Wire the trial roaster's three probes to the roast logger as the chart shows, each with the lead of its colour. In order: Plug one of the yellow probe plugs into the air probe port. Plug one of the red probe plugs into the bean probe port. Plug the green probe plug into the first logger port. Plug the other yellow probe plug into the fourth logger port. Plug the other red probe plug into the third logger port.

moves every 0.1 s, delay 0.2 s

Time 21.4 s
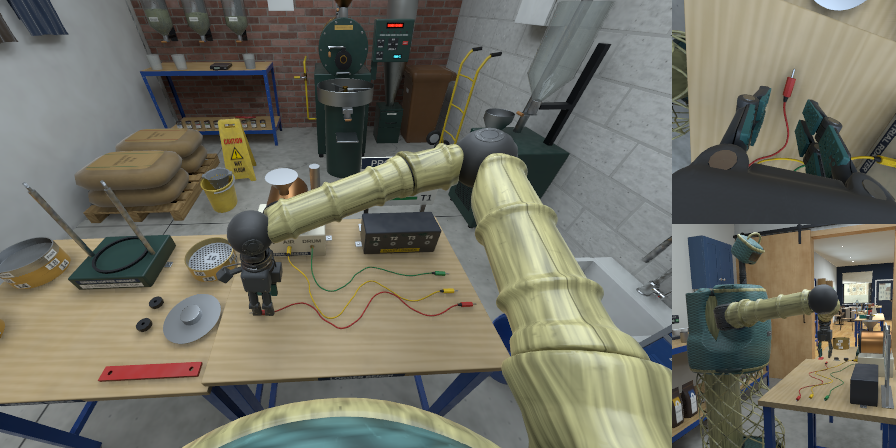C541 R453644343494600500496500600045e571562372

R498514501500500500486
R498521501
R499523501500500500496
R499521501
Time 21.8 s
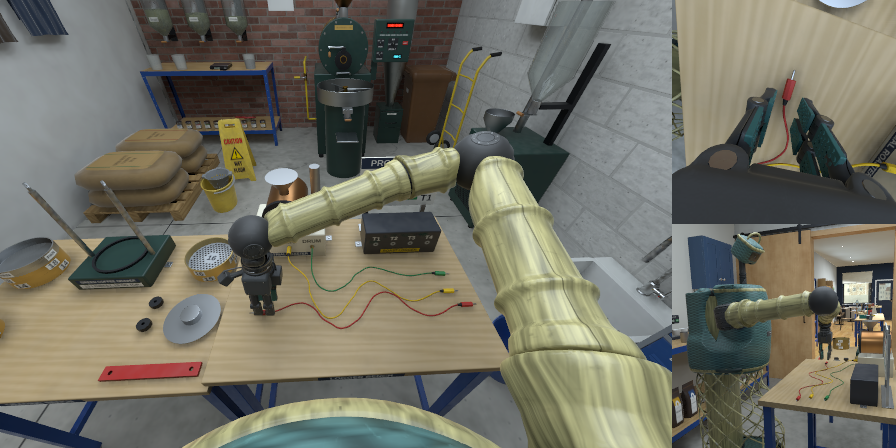C541 R453650344494600499496500600031e570565372

R499516500e498512501
R500509500e501508501
R500504500
hold
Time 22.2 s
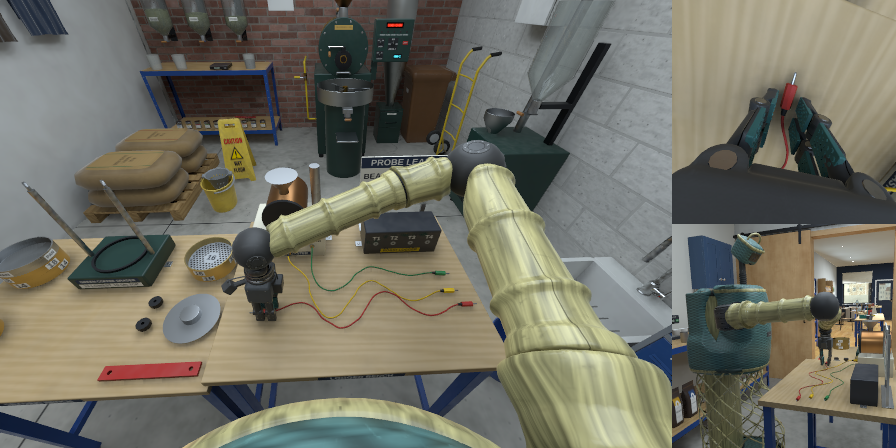C541 R452657344494600499496500600027e569570373

hold
R500502500500500500473
hold
R500502499
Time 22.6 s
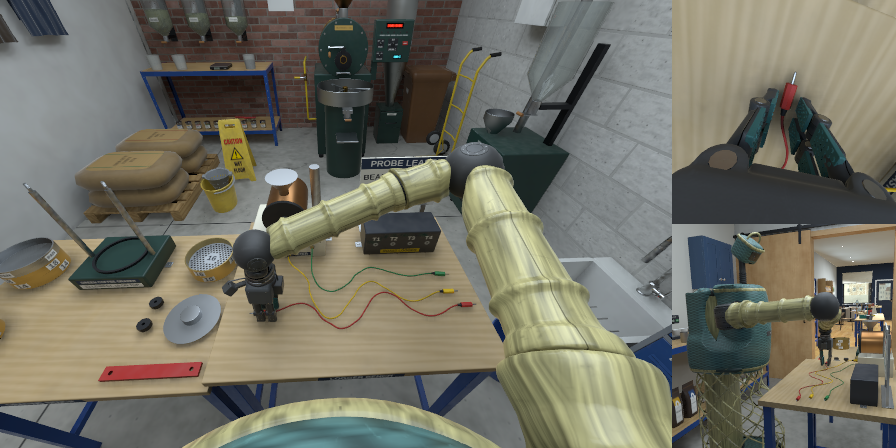C541 R452657344495600500496500600024e568570373

hold
hold
hold
R499492500500504500500
R499483502501510500500
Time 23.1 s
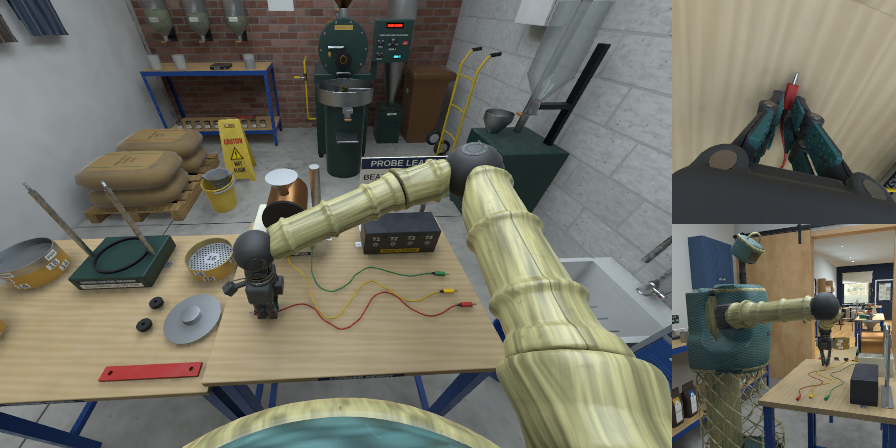C541 R453657344494600500496500600013e568570373

R498478506502517499500
R497480510502523498500
R495486513502526497500e490488499
R494491514502527497500e489492500
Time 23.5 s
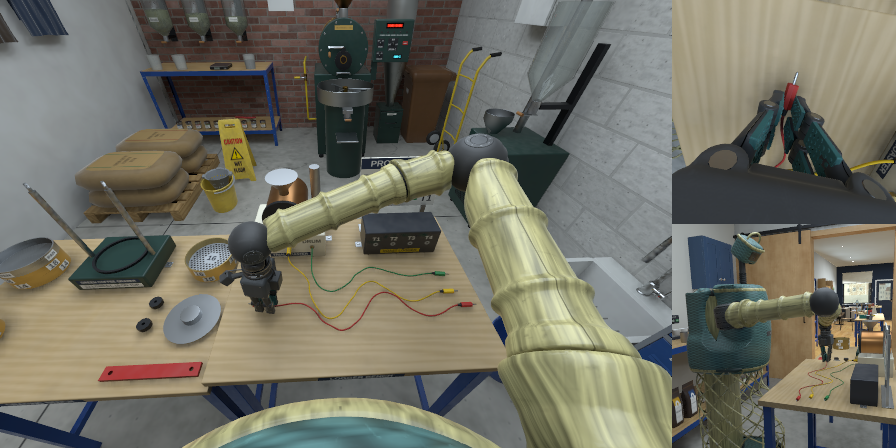C541 R452649347497600504525497597013e567563372

R495494515502528497500e488493500
R495494517503527497500e488492500
R495496516503527497500
R494495517503527498500
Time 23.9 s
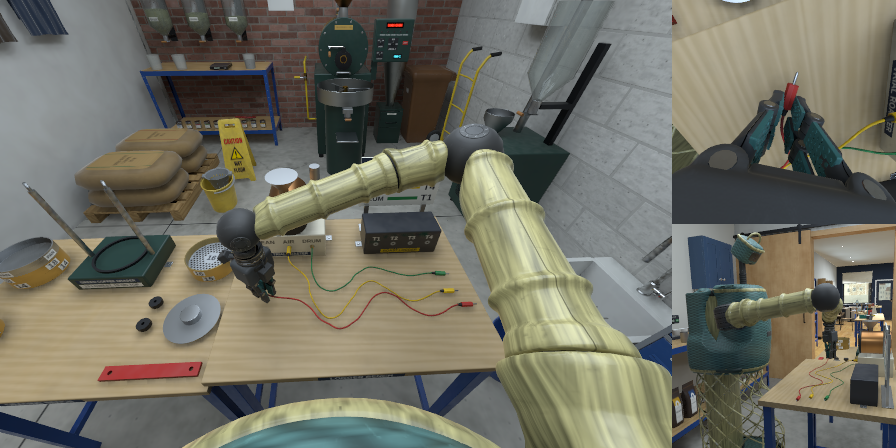C541 R450646353503600507558493581013e562560372

R494495517502527498500
R495496516502527497500
R495497515503527497500
R496498514503527497500
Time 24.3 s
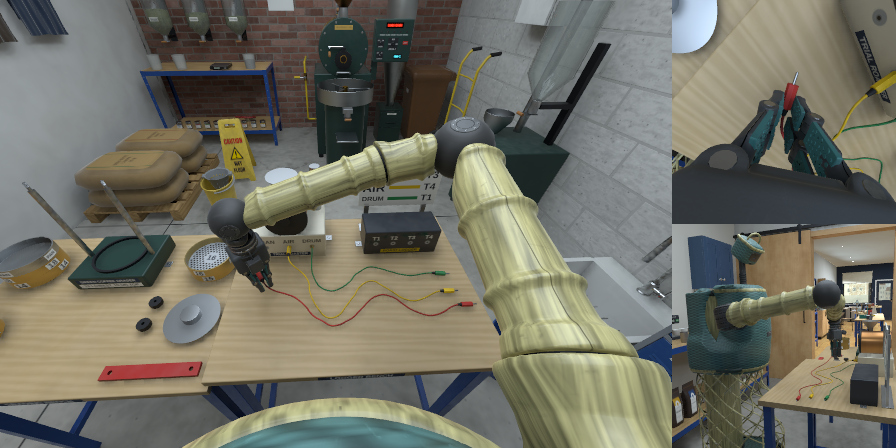C541 R447644362511599508588487545013e557556372

R496500514503525498500e489499500
R496501515502522498500e492504501
R497505517501516499500e493505501
R497508517501509499500
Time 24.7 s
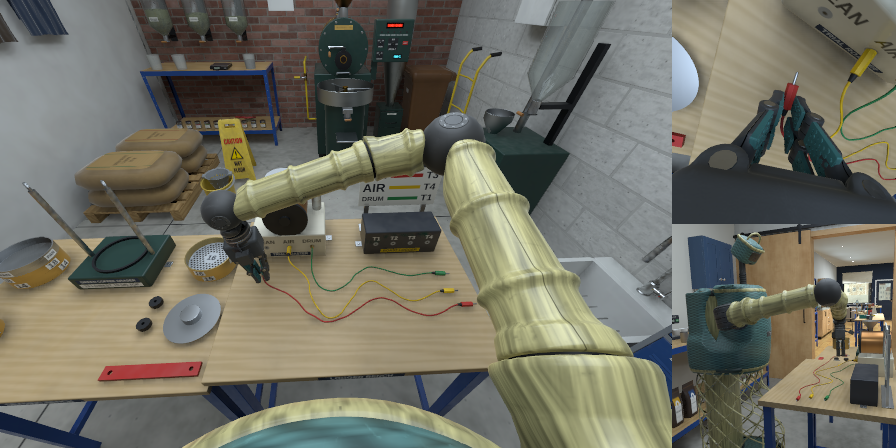C541 R446644367516598507598483514013e552556372

R498506511501504500500
hold
hold
hold
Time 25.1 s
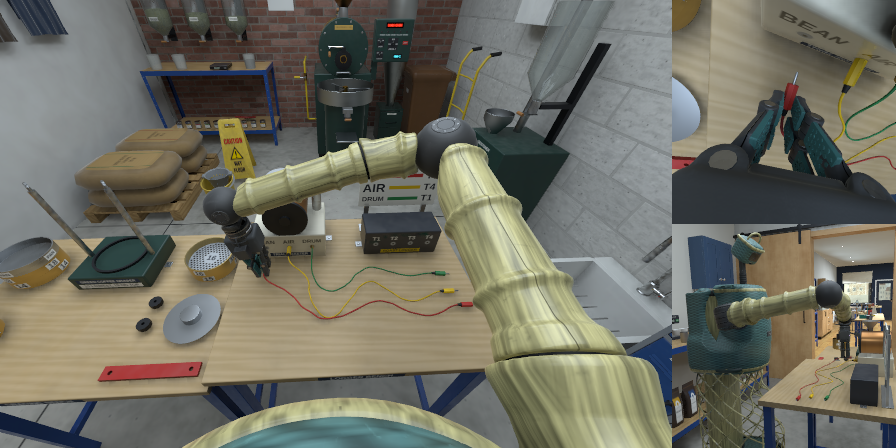C541 R445646372517598506598483505013e550557372

R497500506
R495499512
R496500514
R498500513
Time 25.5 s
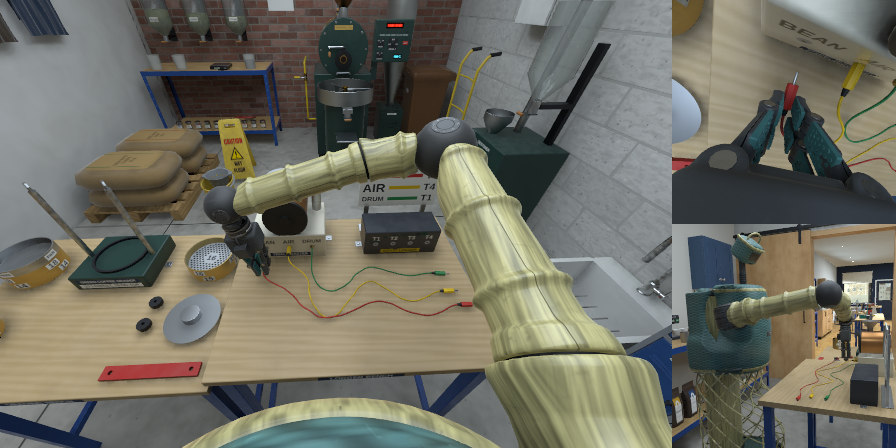C541 R444646375517598506598483506013e549557372

R500500511
R500500509
R499500508
R499500506
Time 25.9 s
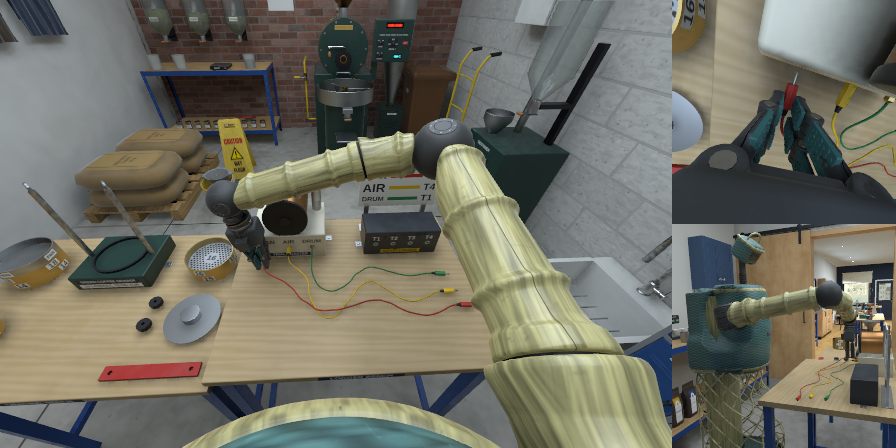C541 R443646380517598506598483506013e549558372

R500500503
hold
hold
hold
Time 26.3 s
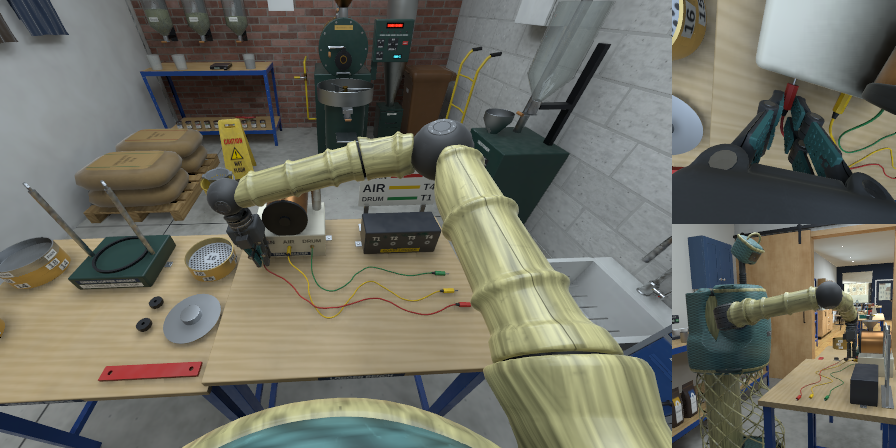C541 R443646381517598506598483506013e549558372

hold
hold
hold
hold
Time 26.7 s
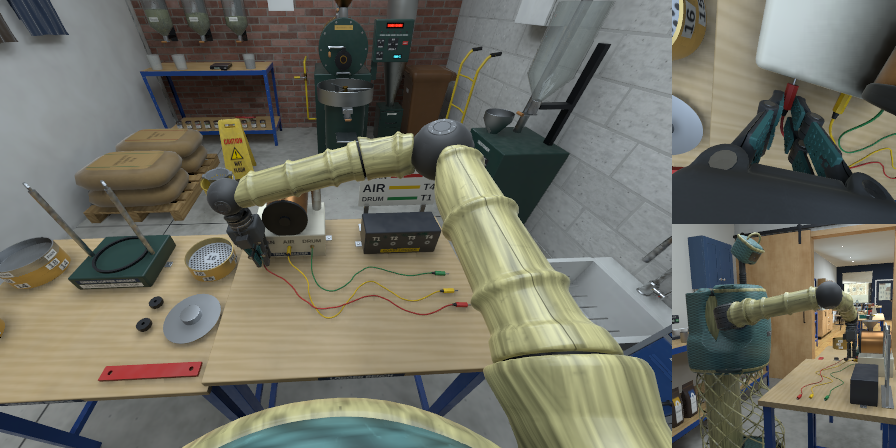C541 R443646381517598506598483506013e549558372

hold
hold
R500500505
R499500509501500499500
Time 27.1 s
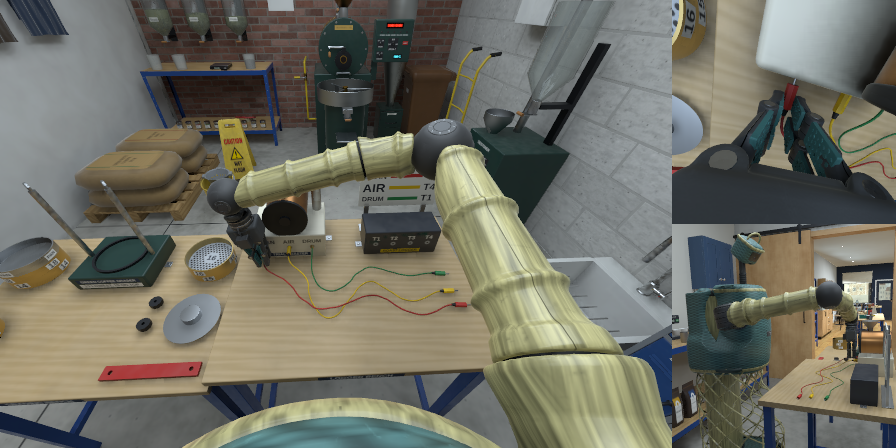C541 R443646381517598506598483506013e549558372

R499500511502500500500
R499500511
R500500510
hold
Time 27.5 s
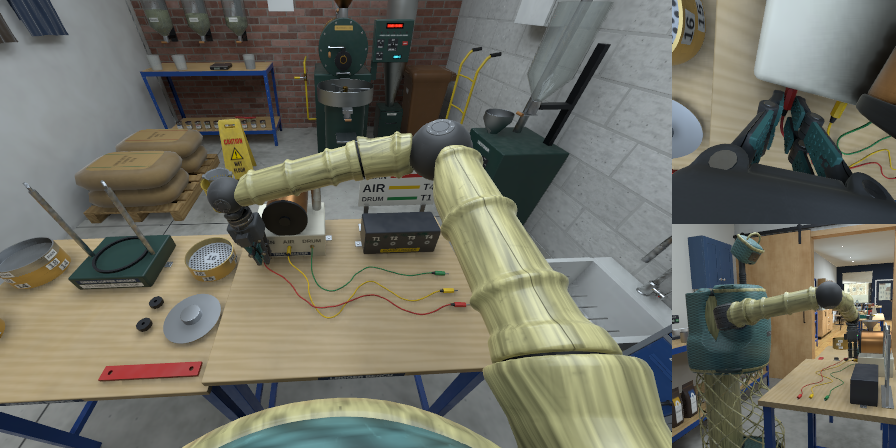C541 R443646384517598506598482505013e548558373

R500500504
R500500501501500500500
hold
hold
R500500500500500500500
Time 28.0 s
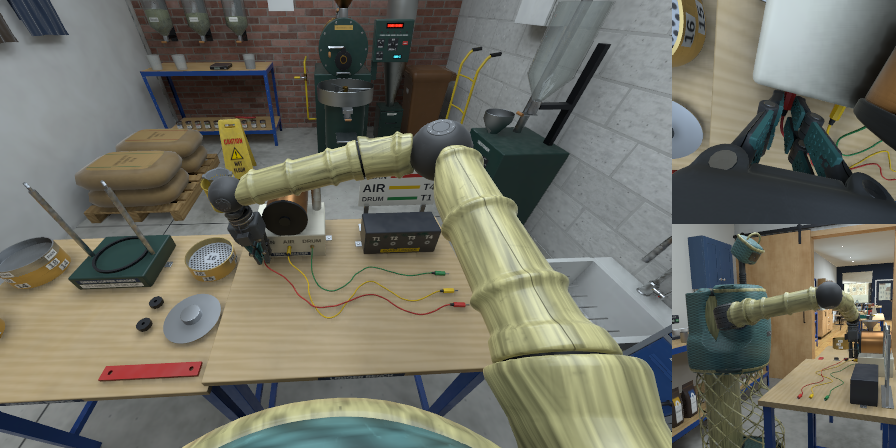C541 R443646384517598506598482506013e548558372

R500500499
R500500498
hold
hold
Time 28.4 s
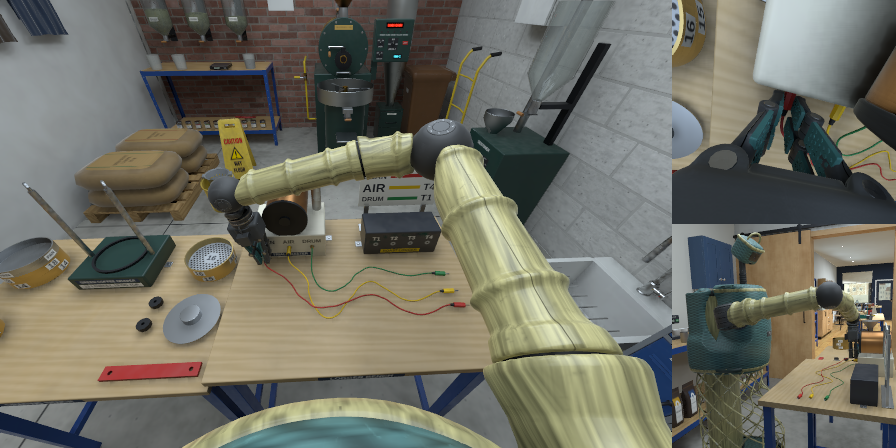C541 R443646383517598506598483506013e549558372

R500500498499500500519
hold
hold
hold
hold
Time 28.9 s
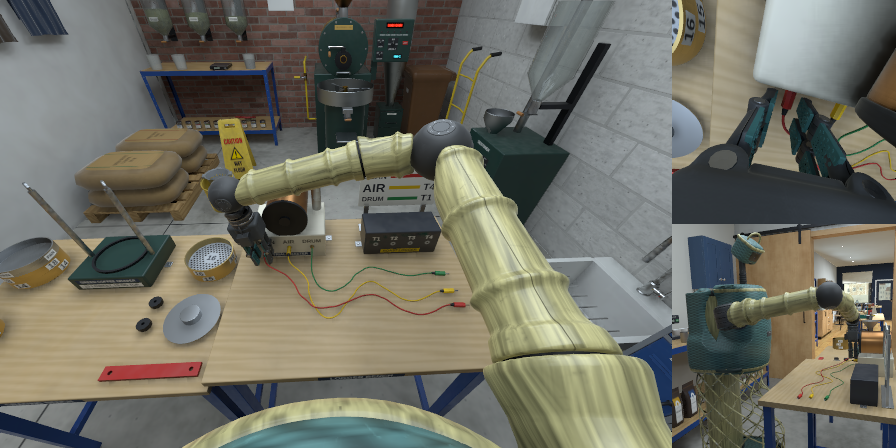C541 R443646383517598506598483506032e549558372

hold
R500491495
R502483490500501500500
R517482488501507500503
R536486489502514500505e537489497
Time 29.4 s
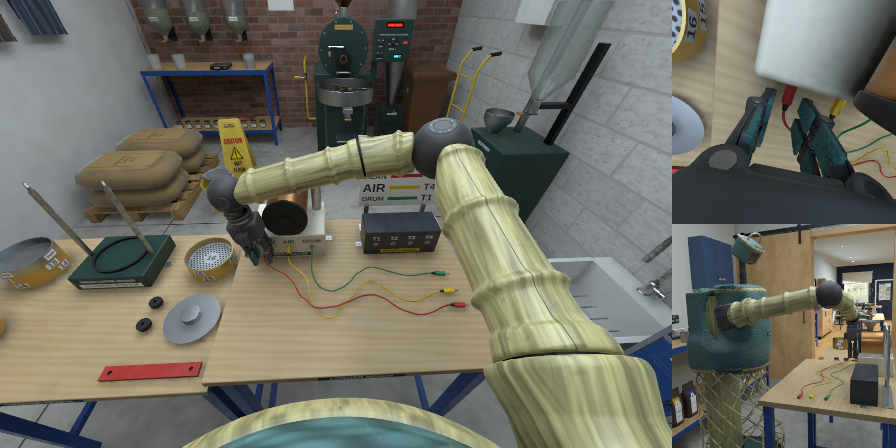C541 R444642380517598505598483504032e550556372

R551492491502519501500
R558497492501521502500
R560498493501522502500
R560499493501522501505
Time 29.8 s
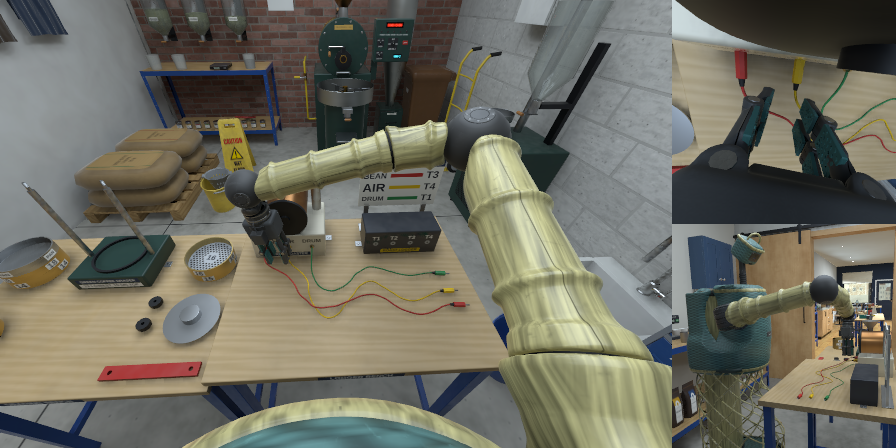C541 R466639376516599504596485476037e569551370

R561500494501521501500e561499484
R561500496501520501500e561501481
R561501497501519501500e559502478
R561502498501518500503e558502475
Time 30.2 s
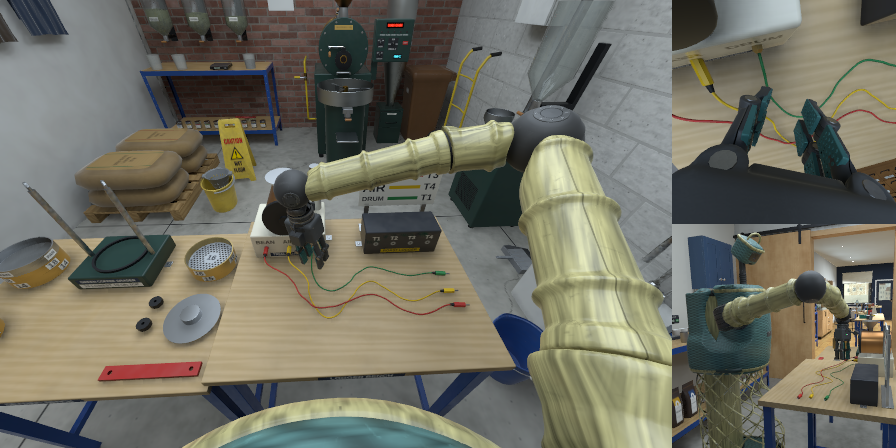C541 R489639374514599502586488450042e596550363

R561502499501518500500e558504471
R560503500502519501500e556506468
R560503501502522501500e555507465
R560503502502525501500e553508462
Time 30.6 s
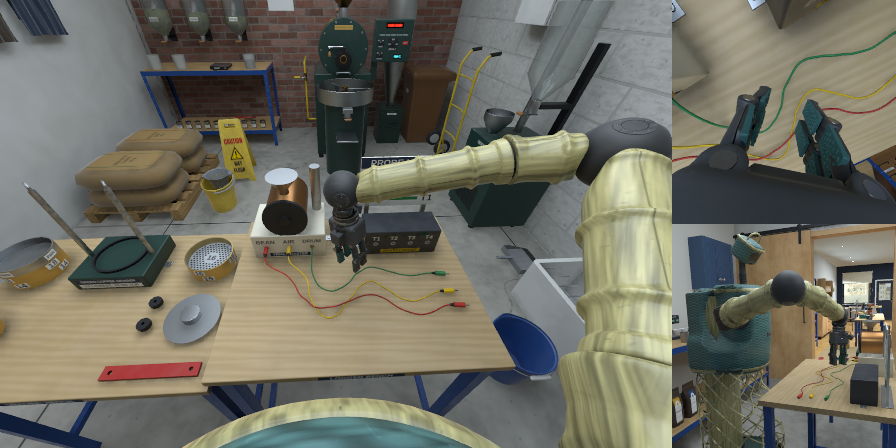C541 R519640374512599500566492425045e622552350

R559504502502526501500e552509459
R559504503502526501500e549511457
R559504503502525501500e545514456
R558504504502523501500
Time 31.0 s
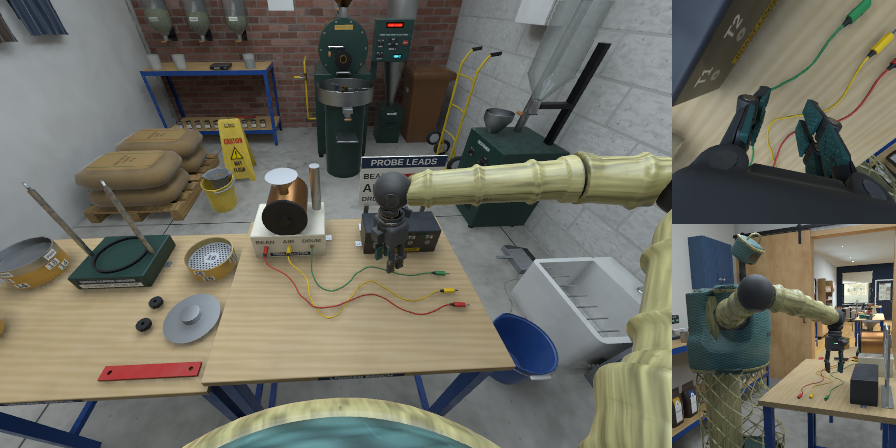C541 R545642375509600499532496405045e645557333

R555504504502521501500
R550504504502519501500
R538503503501515500500
R525502502501510500500
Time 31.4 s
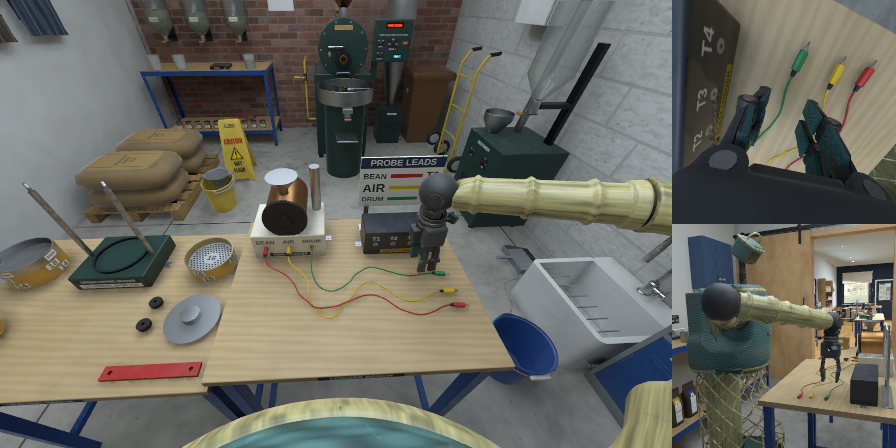C541 R568644377506600500502499400045e661563313

R512501502
R503500501500501499500
hold
hold
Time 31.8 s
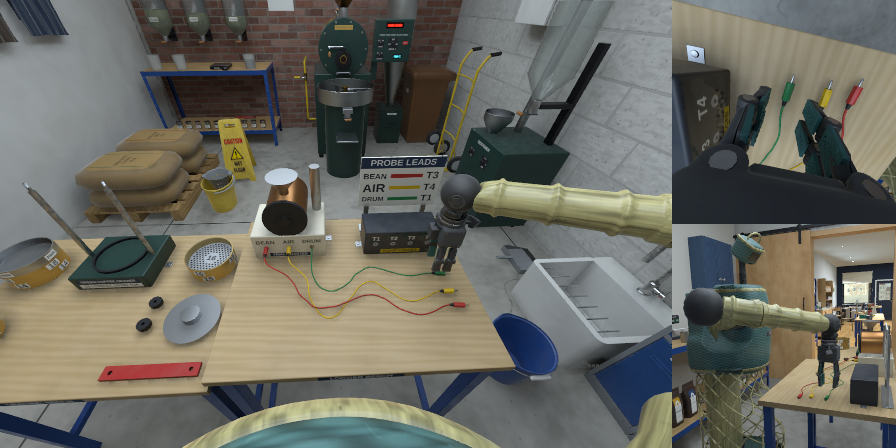C541 R573644378506600499496500400045e665564308

hold
hold
R499499499
R498499499
hold
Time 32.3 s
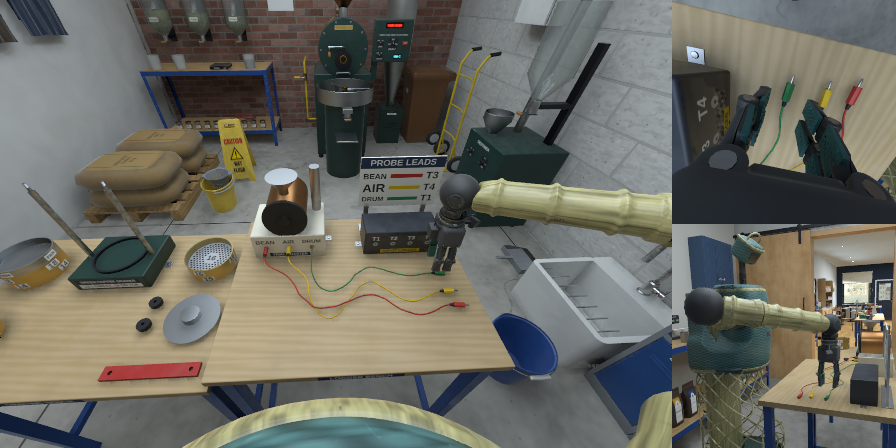C541 R573644377507600499496500400045e665564308

hold
hold
R499507500500501500495
R499514499500501500486
R498521499500502500500
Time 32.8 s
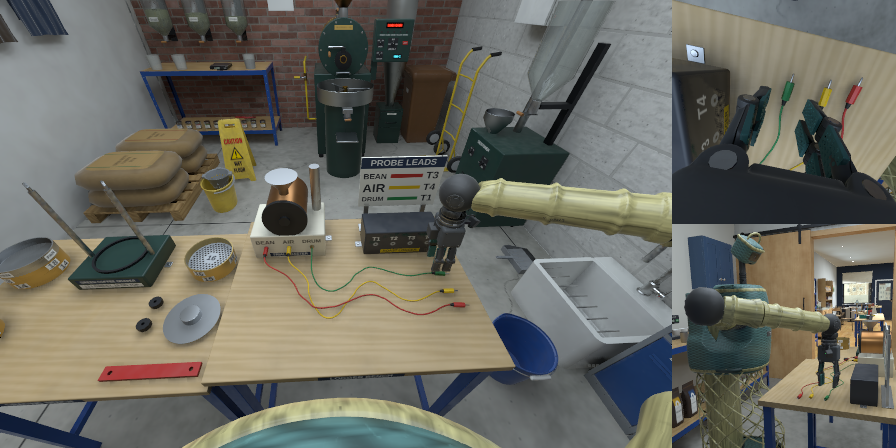C541 R573644377506600500496500400045e664564309

R498524499501502501496
R499522499e501510501
R499516499500501500500
R500509499
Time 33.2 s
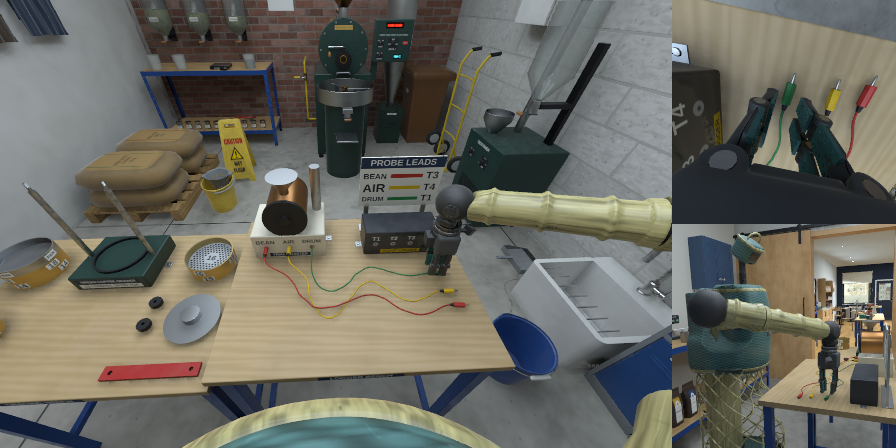C541 R572655377506600500493500400027e664568310

R499503500
hold
R499502499500500500490
R500502499500500500490
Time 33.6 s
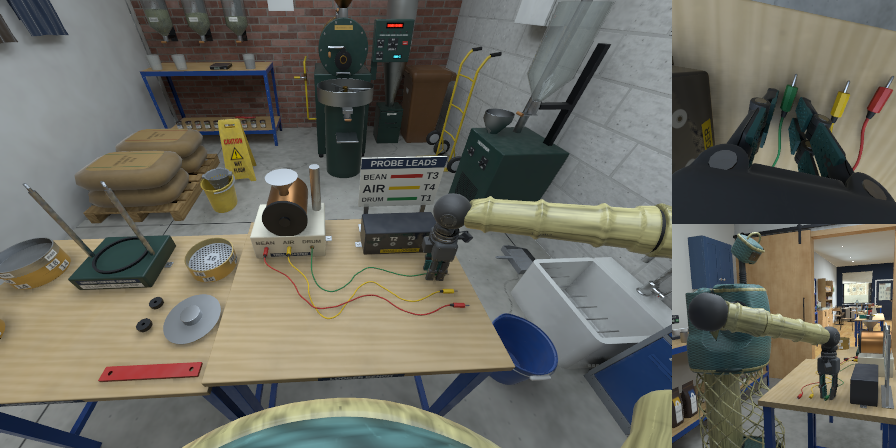C541 R572657377506600500492500400027e664569311

R500502499500500500490
R499501500500500500483
hold
hold
